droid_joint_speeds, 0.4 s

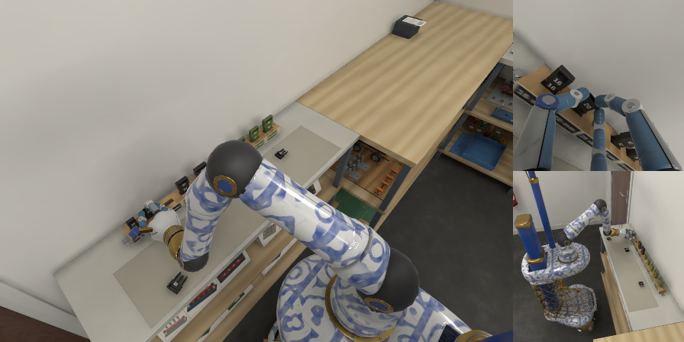R joints -17 54 14 113 31 -71 50, 658 187 81, 98 -4 -22, 5 -92 38, 19, tips 0 -25 147, 2 1 143, -21 13 148. Torso joints 508. Base. Camera 101 283 793, 45 -45 -77, -73 -69 -2

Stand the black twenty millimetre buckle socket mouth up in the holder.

[0.01, 0.03, -0.01, 0.00, -0.02, -0.02, 0.02, 0.89, 0.000, 0.000, 0.000, 0.000, 0.000, 0.000, 0.000, 0.000, 0.000, 0.000, 0.000, 0.000, 0.000]
